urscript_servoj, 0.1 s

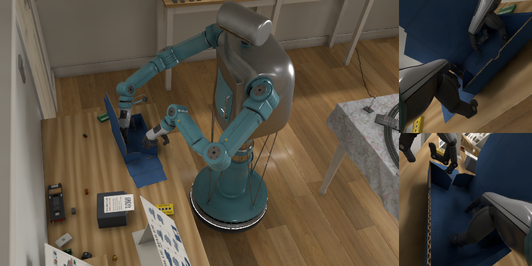R joints 65 16 -66 58 84 -54 -26, 567 -33 17, -18 12 -98, 54 84 0, 48, tips 16 3 124, 16 88 125, 6 44 65. L joints 63 32 -77 113 30 -87 76, 471 96 58, -8 0 -100, -100 0 8, 41, tips 15 -8 117, 15 -86 118, 6 -43 74. Torso joints 298. Base. Camera 744 1349 1453, -25 -66 -71, -96 29 7
servoj([1.1344, 0.2754, -1.1524, 1.0045, 1.4583, -0.9483, -0.4581]) # right
rq_move(128) # right
set_thumb([0.016, 0.003, 0.124]) # right
set_index([0.016, 0.088, 0.125]) # right
set_middle([0.006, 0.044, 0.065]) # right
servoj([1.1037, 0.5558, -1.3452, 1.9690, 0.5196, -1.5214, 1.3242]) # left
rq_move(145) # left
set_thumb([0.015, -0.008, 0.117]) # left
set_index([0.015, -0.086, 0.118]) # left
set_middle([0.006, -0.043, 0.074]) # left
set_torso([0.298])
set_base([0.000, 0.000, 0.0000])

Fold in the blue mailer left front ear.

servoj([1.1041, 0.2664, -1.1515, 0.9700, 1.4671, -0.9275, -0.4991]) # right
rq_move(168) # right
set_thumb([0.016, 0.015, 0.124]) # right
set_index([0.016, 0.082, 0.125]) # right
set_middle([0.006, 0.045, 0.063]) # right
servoj([1.0908, 0.4958, -1.3596, 1.9648, 0.4884, -1.5609, 1.3567]) # left
set_index([0.015, -0.086, 0.119]) # left
set_middle([0.006, -0.044, 0.074]) # left
set_torso([0.297])
set_base([0.000, 0.000, 0.0001])
